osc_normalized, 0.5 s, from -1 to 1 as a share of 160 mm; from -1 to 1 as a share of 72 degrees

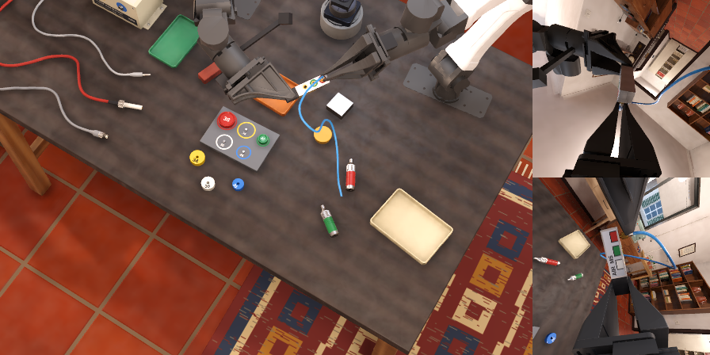R 390 52 309, 35 90 -26, 32 15 94, 21. L 339 106 341, 82 -56 12, 57 77 -30, 8. Camera 1154 408 1799, -36 -19 -91, -45 89 -1

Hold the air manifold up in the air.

[0.091, 0.116, 0.000, 0.109, 0.039, 0.260, 0.70, 0.043, 0.005, 0.034, -0.121, -0.064, -0.286, 1.00]
